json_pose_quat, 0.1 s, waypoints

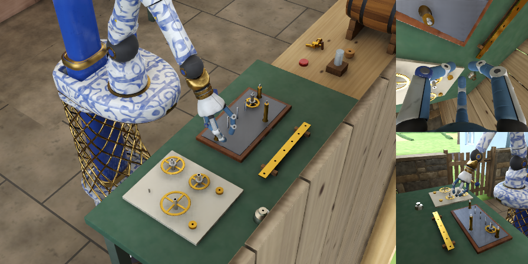R 512 -28 939, 50 -2 -86, 86 1 50, 29, tips 0 -23 146, 20 11 146, -20 11 147. Base. Camera 1177 -971 2094, -45 55 -70, 79 61 -4
{"arm": {"position": [0.512, -0.028, 0.939], "rotation": [0.194, 0.681, 0.684, 0.175], "gripper": 0.029, "thumb": [0.000, -0.023, 0.146], "index": [0.020, 0.011, 0.146], "middle": [-0.020, 0.011, 0.147]}, "base": [0.000, 0.000, 0.000]}

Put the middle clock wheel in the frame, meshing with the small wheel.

{"arm": {"position": [0.517, -0.102, 0.941], "rotation": [0.125, 0.701, 0.697, 0.080], "middle": [-0.019, 0.012, 0.146]}}
